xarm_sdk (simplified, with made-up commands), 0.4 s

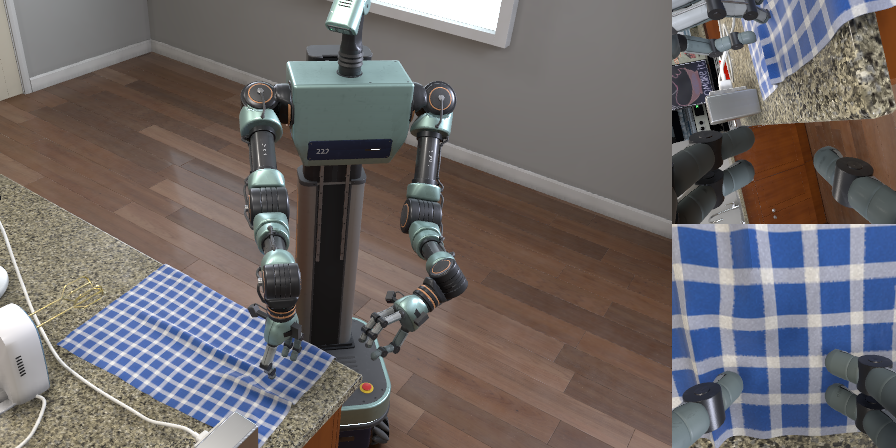R 680 -241 961, -3 1 -100, -77 64 3, 50, tips 0 -34 145, 12 33 147, -12 33 147. L 691 -43 999, 43 -81 -40, -4 42 -91, 36, tips 0 27 145, 12 -26 147, -12 -26 147. Camera 1742 -362 2061, -81 17 -56, 17 98 6
right.set_servo_cartesian([680.0, -241.5, 960.7, 178.5, -0.6, -129.7])
right.set_gripper_position(338)
right.move_thumb(0.0, -34.1, 145.1)
right.move_index(11.5, 33.2, 146.7)
right.move_middle(-11.5, 33.2, 146.5)
left.set_servo_cartesian([690.6, -42.7, 998.6, -113.7, 8.6, -155.6])
left.set_gripper_position(244)
left.move_thumb(0.0, 27.2, 145.4)
left.move_index(11.5, -26.1, 147.0)
left.move_middle(-11.5, -25.9, 146.7)

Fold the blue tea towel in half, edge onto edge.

right.set_servo_cartesian([681.6, -241.9, 942.8, 178.9, -0.2, -130.5])
right.set_gripper_position(341)
right.move_thumb(0.0, -34.7, 145.2)
right.move_index(11.5, 32.8, 146.7)
right.move_middle(-11.5, 33.4, 146.5)
left.set_servo_cartesian([690.7, -42.7, 998.5, -113.8, 8.6, -155.6])
left.set_gripper_position(242)
left.move_thumb(0.0, 27.9, 146.1)
left.move_index(11.5, -26.3, 147.0)
left.move_middle(-11.5, -26.0, 146.6)
